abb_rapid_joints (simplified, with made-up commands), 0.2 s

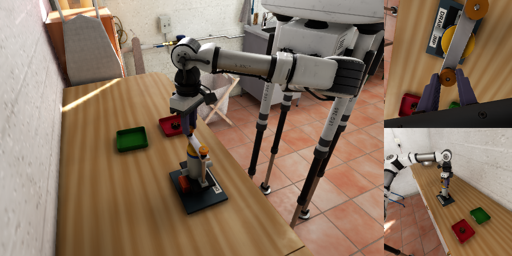R joints -41 114 81 98 65 95 -159, 718 -102 1141, 0 0 -100, 99 17 0, 26. Torso joints 687. Base. Camera 1114 306 1561, -57 -57 -60, -70 72 -2
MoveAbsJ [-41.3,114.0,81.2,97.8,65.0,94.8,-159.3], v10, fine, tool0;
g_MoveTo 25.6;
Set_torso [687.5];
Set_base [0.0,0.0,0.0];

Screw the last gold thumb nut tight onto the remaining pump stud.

MoveAbsJ [-40.7,110.5,78.3,97.9,68.0,98.0,-136.0], v80, fine, tool0;
g_MoveTo 0.0;
Set_base [0.0,0.1,0.0];
